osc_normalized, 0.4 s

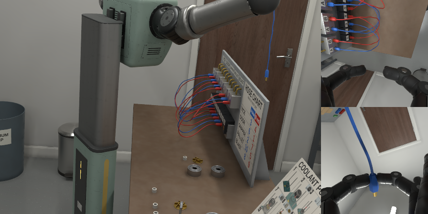R 529 -271 918, 79 58 -17, -51 79 33, 8, tips 0 -15 127, 23 87 141, 0 10 130, -23 78 145. L 407 290 426, 27 -14 -95, -81 49 -30, 26, tips 0 22 129, 23 -101 130, 0 -21 131, -23 -103 129. Base. Camera -812 -1437 818, 54 77 -34, 83 -55 9

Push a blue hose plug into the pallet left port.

[0.000, -0.001, 0.003, 0.004, -0.010, 0.002, 1.00, 0.000, 0.000, 0.000, 0.000, 0.000, 0.000, 0.000, 0.000, 0.000, 0.000, 0.000, 0.000, 0.000, 0.000, 0.000, 0.000, 0.000, 0.000, 0.59, 0.000, 0.000, 0.000, 0.000, 0.000, 0.000, 0.000, 0.000, 0.000, 0.000, 0.000, 0.000, 0.000, 0.000, 0.000]
